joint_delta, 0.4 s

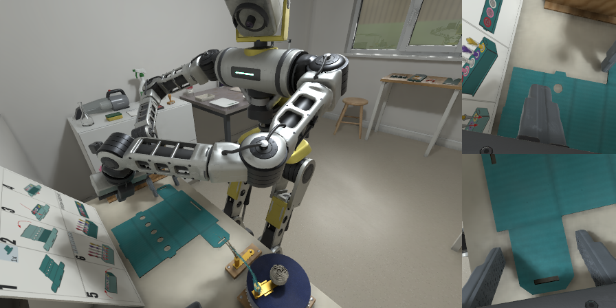R joints 55 58 -86 109 -98 54 -44, 365 -167 801, -1 42 -91, 100 0 -1, 76. L joints 69 8 -72 67 -99 68 -41, 525 -81 914, 5 -51 -86, -100 1 -7, 0. Torso joints 428. Base. Camera 601 463 1294, -58 -64 -50, -72 69 -4

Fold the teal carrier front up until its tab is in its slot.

R492494497489494490495500 L500499500498501500499500
